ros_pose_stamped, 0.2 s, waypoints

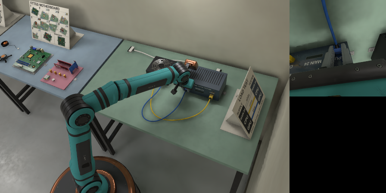R 819 -17 48, 27 13 -95, -43 90 0, 19. Base. Camera 200 -759 1227, 27 57 -78, 80 -58 -15
pose: {position: {x: 0.8188, y: -0.0166, z: 0.0479}, orientation: {x: -0.216, y: 0.965, z: 0.034, w: 0.148}}
gripper: {position: 0.0194}
base: {forward: 0.0000, left: 0.0000, turn_left: 0.000}

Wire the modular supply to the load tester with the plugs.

pose: {position: {x: 0.8170, y: -0.0178, z: 0.0472}, orientation: {x: -0.215, y: 0.964, z: 0.033, w: 0.150}}
gripper: {position: 0.0004}
base: {forward: 0.0002, left: 0.0001, turn_left: 0.000}
